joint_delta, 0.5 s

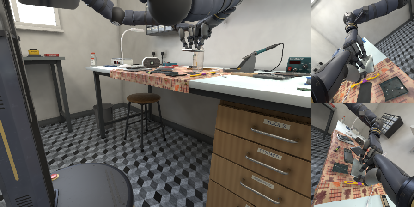R joints 40 14 -21 74 75 -81 -58, 587 -55 899, 1 33 -94, 17 93 33, 1, tips 15 35 124, 16 58 125, 6 44 74, -10 40 66, -21 39 60. L joints 63 27 -71 71 110 -52 -55, 591 13 899, -1 -30 -95, -18 94 -30, 1, tips 15 -35 124, 16 -58 126, 6 -44 74, -10 -40 66, -22 -39 59. Torso joints 701. Base. Camera 94 -630 856, 42 86 -29, 90 -44 0

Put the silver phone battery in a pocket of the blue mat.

R500498501501503501499499t503511497i500500500m500500500r500500500l500500500 L500497500502500503503499t502489497i500500500m500500500r500500500l500500500 B500500336
